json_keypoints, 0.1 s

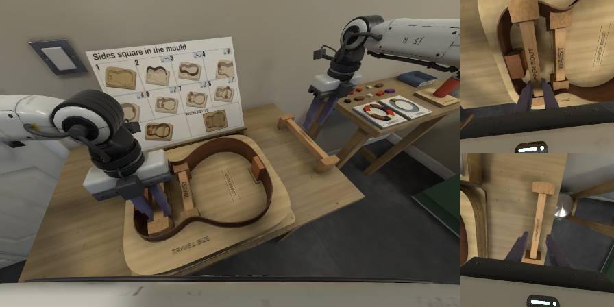R 584 -298 124, 0 0 -100, 35 -94 0, 48. L 278 176 91, -17 -6 -98, 35 -94 0, 23. Base. Head 0 50. Camera 147 0 478, 64 0 -77, 0 -100 0
{"right": {"points": [584.1, -298.6, 244.4, 572.0, -266.3, 124.5, 596.1, -330.3, 124.3]}, "left": {"points": [298.7, 183.6, 209.4, 286.0, 155.5, 91.4, 270.7, 196.2, 91.4]}, "base": [0.0, 0.0, 0.000], "head": [0.002, 0.878]}

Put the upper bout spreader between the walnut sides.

{"right": {"points": [584.1, -298.8, 244.4, 572.0, -266.4, 124.5, 596.0, -330.4, 124.3]}, "left": {"points": [298.2, 183.7, 186.5, 281.9, 166.6, 68.4, 274.9, 185.3, 68.4]}}
